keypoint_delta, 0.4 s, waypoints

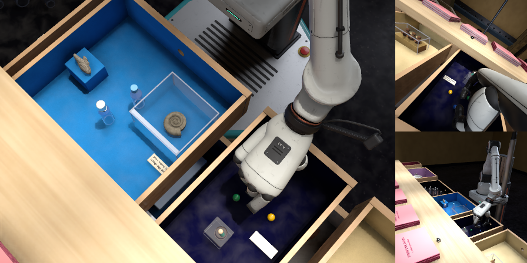R 151 913 188, 7 100 -6, -70 0 -72, 10, tips 25 43 155, 25 86 157, 9 63 97, -14 59 86, -31 57 78. Camera 960, 0 95 32, 100 0 0

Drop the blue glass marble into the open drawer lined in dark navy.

R499423501523500525476501477t497477520i496527520m499499508r500498506l501498506
